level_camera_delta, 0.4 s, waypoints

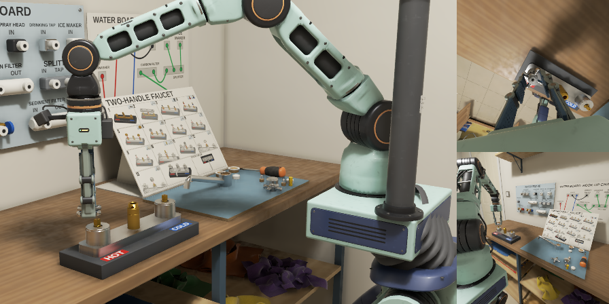R -268 339 1074, 0 100 0, -19 0 98, 38. Base. Camera 467, 0 21 98, 100 -1 0

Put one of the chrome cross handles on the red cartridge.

R506500501501498499490 B500500500
